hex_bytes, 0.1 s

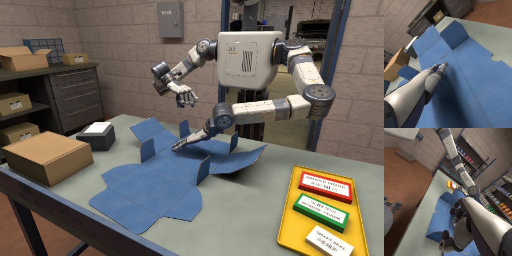R -22 322 975, 20 97 -16, 76 -25 -60, 27, tips 16 18 106, 16 77 107, 6 44 74, -10 40 66, -22 39 60. L 19 462 778, -1 100 -2, 88 -1 -47, 30, tips 55 -104 74, 27 -143 97, 4 -155 99, -17 -144 99, -40 -123 85. Base. Camera 450, 0 40 92, 100 1 0

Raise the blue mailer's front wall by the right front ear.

8448418F4800800800B5A800800800800800800800800800800800800800800800800800800800800800D66800800800800800800800810804800800800800800800800800800
